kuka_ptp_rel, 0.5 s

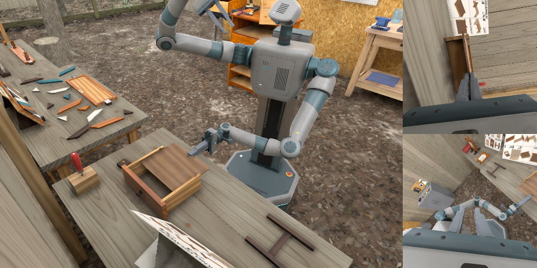R joints 108 46 -37 104 -47 96 63, 403 -163 592, 7 75 -66, 45 -61 -65, 30. L joints 48 0 -85 91 139 75 -4, 685 -185 75, 98 -22 1, -1 0 100, 5. Torso joints 662. Base. Camera 1430 322 911, -67 -40 -62, -51 86 0

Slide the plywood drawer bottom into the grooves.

R: PTP_REL {A1 0.06, A2 -0.03, A3 -0.01, A4 -0.02, A5 0.01, A6 0.01, A7 0.04}
L: PTP_REL {A1 2.70, A2 -2.61, A3 1.36, A4 -9.42, A5 1.21, A6 -5.97, A7 3.27}
L: GRIP(0.0)
